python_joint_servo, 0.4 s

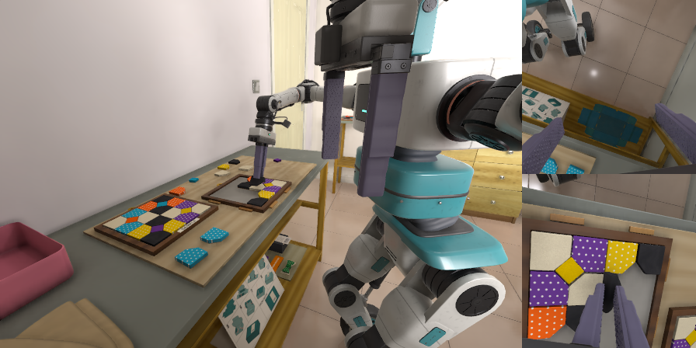R joints 102 64 -105 118 -85 66 -97, 436 -217 880, 16 27 -95, 49 82 31, 14. L joints 122 67 -84 118 120 -115 59, 322 299 1081, 0 0 -100, 0 100 0, 128. Torso joints 307. Base. Camera 440 590 1180, -2 -94 -34, -100 3 -4
right.servo_j([1.784, 1.123, -1.841, 2.061, -1.485, 1.145, -1.694])
right.gripper.move(0.014)
left.servo_j([2.131, 1.174, -1.458, 2.065, 2.095, -1.999, 1.022])
left.gripper.move(0.128)
torso.move(0.307)
base.move(0.000, 0.000, 0.000)

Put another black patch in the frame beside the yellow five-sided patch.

right.servo_j([1.723, 0.977, -1.813, 1.927, -1.477, 1.067, -1.717])
right.gripper.move(0.013)
